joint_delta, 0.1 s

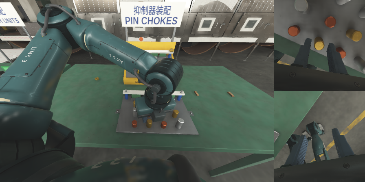R joints 138 70 -104 113 -63 112 63, 341 -331 1053, 0 0 -100, -30 -96 0, 50. L joints 117 24 -101 128 -77 83 136, 312 65 914, 15 10 -98, 58 -82 0, 32. Torso joints 281. Base. Head 23 40. Camera 108 33 1218, 71 30 -64, 39 -92 0

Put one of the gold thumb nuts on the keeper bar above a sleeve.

R500499500500500500500500 L529567530490548542422500 B500500500
